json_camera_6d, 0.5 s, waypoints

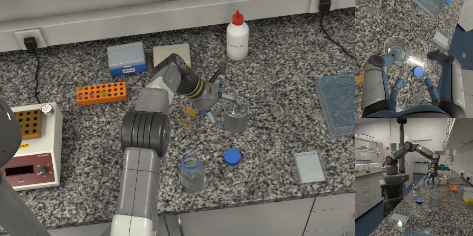R 133 -20 1379, 65 43 63, -13 87 -47, 77, tips 0 -46 123, 44 0 123, 0 44 123, -45 0 123. Camera 1283, -8 -56 -83
{"arm": {"position": [0.133, -0.020, 1.379], "rotation": [0.748, -0.226, -0.624, -0.126, 0.875, -0.468], "gripper": 0.077, "thumb": [0.000, -0.046, 0.123], "index": [0.044, 0.000, 0.123], "middle": [0.000, 0.044, 0.123], "ring": [-0.045, 0.000, 0.123]}}

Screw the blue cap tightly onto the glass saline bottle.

{"arm": {"position": [0.145, 0.030, 1.353], "rotation": [0.780, 0.369, -0.505, -0.581, 0.728, -0.365], "gripper": 0.072, "thumb": [0.000, -0.044, 0.124], "index": [0.043, 0.000, 0.123], "middle": [0.000, 0.043, 0.124], "ring": [-0.043, 0.000, 0.124]}}
